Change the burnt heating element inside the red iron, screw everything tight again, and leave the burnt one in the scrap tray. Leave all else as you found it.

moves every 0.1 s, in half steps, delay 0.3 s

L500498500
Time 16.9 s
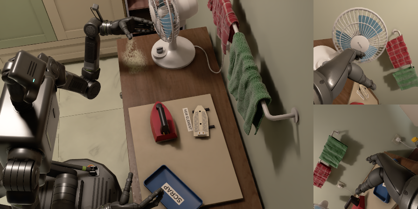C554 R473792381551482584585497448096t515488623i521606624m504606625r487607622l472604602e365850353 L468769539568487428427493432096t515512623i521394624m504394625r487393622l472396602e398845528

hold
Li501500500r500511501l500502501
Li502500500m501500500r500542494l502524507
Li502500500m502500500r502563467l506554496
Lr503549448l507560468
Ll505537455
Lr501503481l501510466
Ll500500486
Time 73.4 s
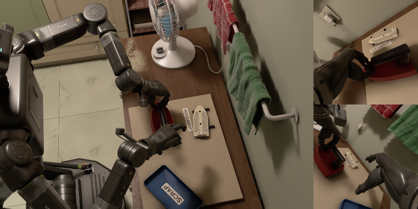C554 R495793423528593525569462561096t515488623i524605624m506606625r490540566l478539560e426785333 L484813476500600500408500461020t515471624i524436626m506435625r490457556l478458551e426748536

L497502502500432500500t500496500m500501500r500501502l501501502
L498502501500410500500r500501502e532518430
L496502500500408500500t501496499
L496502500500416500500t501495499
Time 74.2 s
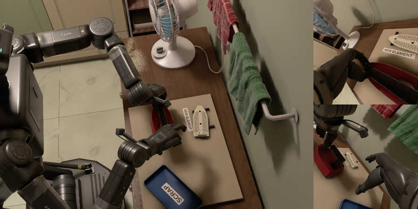C554 R496793423528593525569462561096t515488623i524605624m506606625r490540566l478539560e426785333 L484813476500600500461500408021t515471624i524436625m506435625r490459559l479460554e433752520

Lt500502500i500498500m500497500
Lt500503500i500498500m500497500
Lt500505500i499494500m500496500r500500502l500500502
Lr500500503
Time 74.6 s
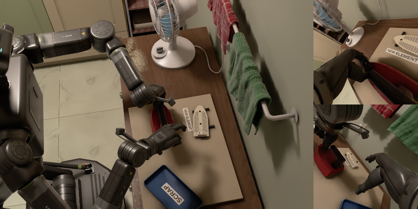C554 R495793423528593525569462561096t515488623i524605624m506606625r490540566l478539560e426785333 L484814476500600500468500405024t515473625i524434625m506433625r490459559l479460554e433753517

Li500497500r500499503
Lr500500502l500500502
L498496501500516500500r500500502
L498494501500544500500l500500502e491482533
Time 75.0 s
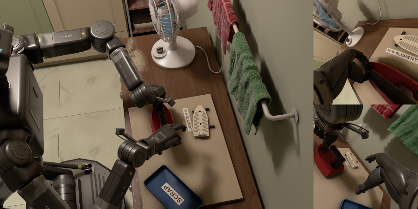C554 R495793423528593525569462561096t515488623i524605624m506606625r490540566l478539560e426785333 L484814476500600500468500405034t515478625i523429626m506429625r490459562l478460555e433754517

L497494504499576498500r500500502
L497494504499600498500r500501501l500500501e471470578
L497496502500612500500r500501501
L498496501500616500500r500501501l501500501
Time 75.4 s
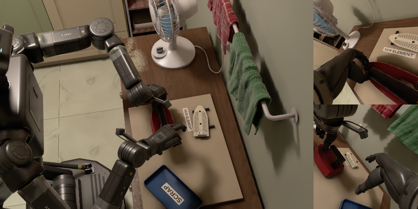C554 R496793422528593525569462561096t515488623i524605624m506606625r490540566l478539560e426785333 L484813476500600500450500413035t515478625i524429626m506429625r490458564l478460558e433752520

L498498501498618501500e448486584
L497498502498620501500l501501501
L497498502499610498500t500494500i500506500m500504500e456486557
L498502501499594498500
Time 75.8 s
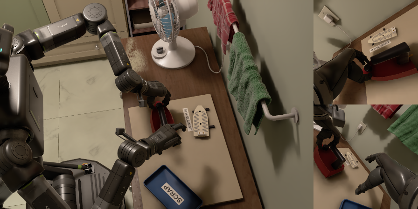C554 R495793423528593525569462561096t515488623i524605624m506606625r490540566l478539560e426786333 L484813476499600501404500472035t515478625i524429626m506429625r490460566l478460559e426748536

L501498502497566499500t500494500i500506500m500504500
L501498502497532499500t500496500m500504500
Lt501496499i499503499m500501500
Lt501495498m500501499r500500497l500500498
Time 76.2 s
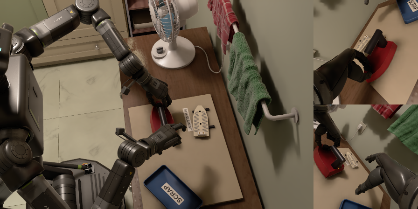C554 R495793423528593525569462561096t515488623i524605624m506606625r490540566l478539560e426785333 L483814476500600501409499542025t515473625i524434626m506432625r490460566l479461559e417745548

L497498499500484500500
L497498499500456500500t500496499i500504499m500502499r500500497l500500497
L500498500500426500500t500497500r500500497e522506474
L500498500500404500500r500499498l500499498
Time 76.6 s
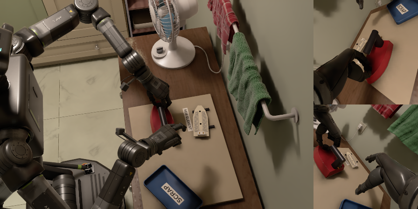C554 R495793423528593525569462561096t515488623i524605624m506606625r490540566l478539560e426785333 L484814476500600500413500549022t515471624i523435625m506434625r490460564l479461558e416745549

L498498501500390500500m500503500e545508441
L498498501500384500500
L498498501502382499500t501495499r500499499l500500499
L498498501502380499500t501494498r500499498e549520404
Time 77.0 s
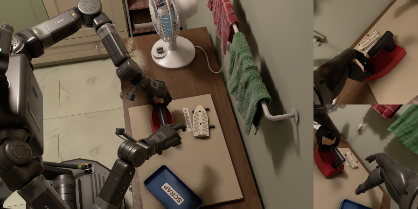C554 R495793423528593525569462561096t515488623i524605624m506606625r490540566l478539560e426785333 L484814476499600500400499498021t515471624i524436625m506434625r490459561l479460555e420746545

L497498502502386499500l500499498
L497498502500402500500
L497498502500430500500t500497500i500502500
L495498503500464500500t500500501i500501500m500501500r500500501l500501501
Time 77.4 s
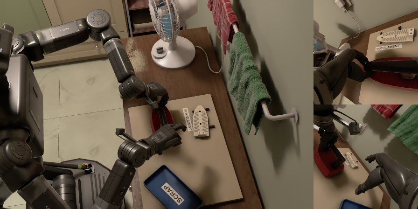C554 R496793423528593525569462561096t515488623i524605624m506606625r490540566l478539560e426785333 L484814476500600500433500426021t515471624i524436625m506434625r490458560l478460554e429750529

L495496503500502500500t500501500i500499500m500499500e502492499
L497496502500540500500t500502500i500498500m500498500e492480527
L497494504500572500500t500502500i500498500m500497500
L499494503500598500500t500503500i500498500m500497500
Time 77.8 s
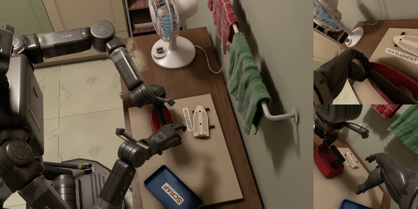C554 R496793423528593525569462561096t515488623i524605624m506606625r490540566l478539560e426785333 L484814476500600500467500405022t515472625i525435626m506434625r490458560l478460554e433754518

L498496501500612500500t500505500i499495500m500496500r500500502l500500502e460476589
L498496501500618500500
L497498502500618500500l500500503e447482589
L497500502500620500500r499500502
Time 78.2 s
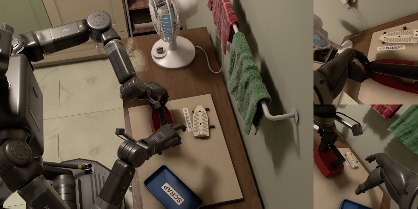C554 R495793423528593525569462561096t515488623i524605624m506606625r490540566l478539560e426785333 L484813476500600500424500435028t515474624i525432626m506431625r490458560l478460554e430750527

L498498501497612499500t500494500i500506500m500505500r500502504l501501503e455488559
L498498501497596499500i500506500
L501498502497570499500i500506500m500505500
L501498502497536499500t501499500i500501500m500501500
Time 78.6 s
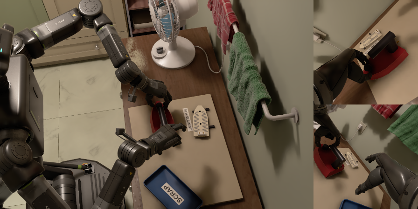C554 R495793423528593525569462561096t515488623i524605624m506606625r490540566l478539560e426786333 L483814476499600501401499511034t514478624i524429626m506429625r490458563l478460558e421746544

Lt501496499i500503499m500502499r500499498l500499498
Lt501495499r500500497l501500497
L497498499500488500500t500494499i499504499m500503499l501500497
L497498499500466500500m500503499r500500497l500500498
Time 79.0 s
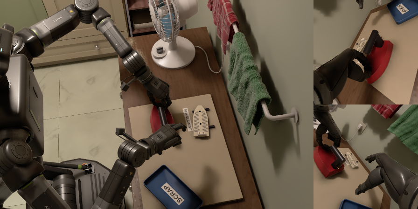C554 R496793423528593525569462561096t515488623i524605624m506606625r490540566l478539560e426786333 L484813476500600500413500550023t515472624i524434626m506433625r490460566l479461559e416745549

L497498499500440500500r500500497l500500498
L498498501500420500500l500500498e525504470
L498498501502408499500i500504499r499499498l500499498
L498496501502402499500t501495499
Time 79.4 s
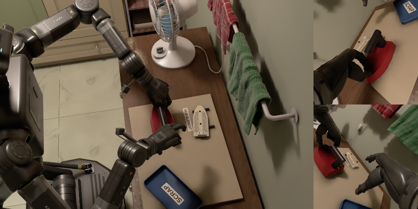C554 R495793423528593525569462561096t515488623i524605624m506606625r490540566l478539560e426786333 L484814476499600500407500536021t514471624i523435625m506434625r491460562l479461556e417745549

L498498501501408497500e541510438
L498498501499420498500r500499499l500499499
L498498501500442500500
L498498501501470502500
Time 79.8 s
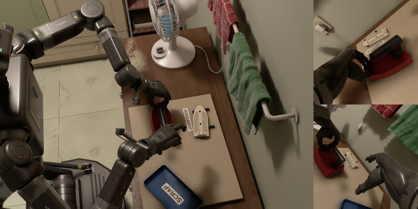C554 R495793423528593525569462561096t515488623i524605624m506606625r490540566l478539560e426785333 L484814476500600500403500475021t515471624i524435625m506434625r490459560l478460554e423747541

hold
hold
L497492502
L498490501t501490498i499505499m500505499
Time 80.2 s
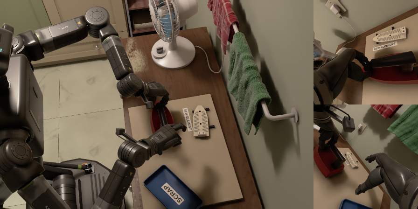C554 R496793423528593525569462561096t515488623i524605624m506606625r490540566l478539560e426785333 L484814476500600500417500444021t515471624i524436625m506434625r490458559l478459553e428749532

L498490501t502485495i498508498m499507498r500499499
Lr500499498l500500499
Lt502486496i499508498m500507498
Lt501488497r500499498l500499498
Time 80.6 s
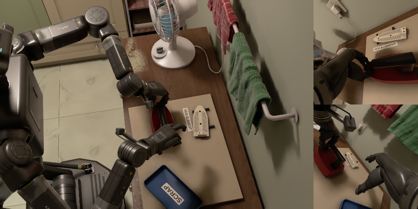C554 R495793423528593525569462561096t515488623i524605624m506606625r490540566l478539560e426785333 L484813476500600500417500444020t515470624i524436625m506435625r490458559l478459553e428748532

hold
Lt500488497i499506498m500506498
Lt500490498i499505499m500504499
Lt500492498i499504499m500503499
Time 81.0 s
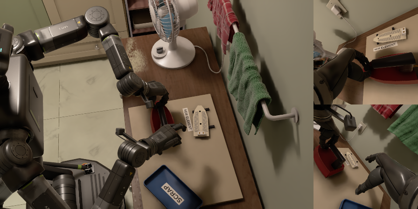C554 R495793423528593525569462561096t515488623i524605624m506606625r490540566l478539560e426785333 L484812476500600500417500444019t516470624i524437625m506436625r490457556l478458551e428748532

Lt500493498i499503499l501501501
R494498510500504500500t500505501i500491501m500494500 L497490504499500498500t500495498i500502499m500502499r500501502l501501502
R491496525499510498500t500511501i500486501m500489500 L494474506501502497500t500496499m500501500r500501503
R487496542499516498500t500511501i500487500m500488500 L484464520502508492500t500494499m500502500r500501503l501501502e485474527
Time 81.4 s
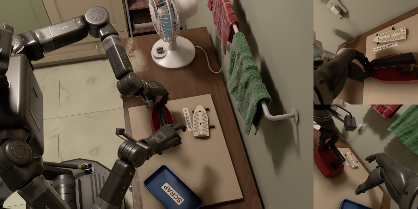C554 R495793423528593525569462561096t515488623i524605624m506606625r490540566l478539560e426785333 L484812476500600500417500444020t515471624i524436625m506435625r490457556l478458551e428748532

R486494549499518498500t500513500i500489500m500488500 L468466541506516485500t501490498i499505499m500504498
R485496552500520500500t500512500i500488500m500488500 L453478563507520480500t501485496i498507498m500507497r500500499
R485494552501520497500t500512500i500488500m500488500 L443494573511524478500t501487497i499506499l500499499
R484496550501520497500t500512500i500489500m500488500 L439508575510526476500t501489497m500505498r500499498l500499498e427502587
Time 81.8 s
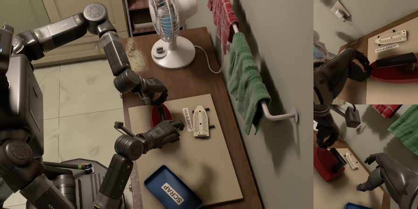C554 R494793428531592523574462556078t515499624i524590625m506594625r490540566l478539560e428788337 L482808478503600501415504447020t515471624i524436625m506435626r490458559l479459553e427746534

R486496549501520497500t500511500i500495500m500489500 L439518575510526476500i499505499r499499498e419508584
R488496548501520497500t500503500i500496500m500495500 L443522571511526478500t500492498i499504499m499504499
R488498548501520497500t500502500m500497500 L448530563511524478500t500494498i499503499m500503499
R485500547499520498500t500502500m500498500 L458530551508520482500t500495499m500502499r500500501l500500501
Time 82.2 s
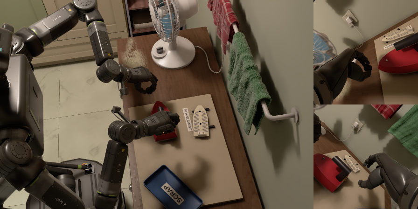C554 R492792438534592519580461545048t515514624i524576625m506579625r490540566l478539560e433794349 L472807493520598506409521463019t515470624i524437626m507435625r490458558l479459552e415744551

R487500546500520500500t501516497i499492499m500491498r500500498l501500498e514508566 L469530535505514488500t500496499i500502499r500501502l500501502
R487502546502520499500t500501500i500499500m500499500r500500499l501500500e512506567 L483520519502508492500t500494498i500503499m500503499r500501502
R487504546501520497500t500498500i500502500 L491510505503504496500t501491498i499504499m500504499
R487510542501518497500r500500501 Lt501488497i499505499m500505499r500499499l501499499
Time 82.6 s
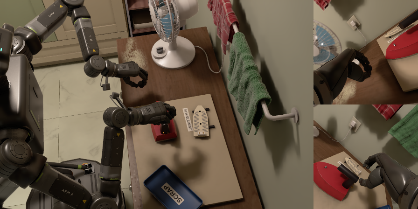C554 R490793447538592514585460533039t515519624i524573625m506573625r490540566l478539560e437798363 L463813505534594507409535479020t515471624i524436625m506435625r490457557l478459552e398749565

R490512535501516497500 Lt501485496i499507498m500507498r500499498
R492514523499512498500 Lr500499498l500499498
R494508510500506500500 Lt501488497i499506499m499506498
Lt501490498i499505499m499505498r500500499
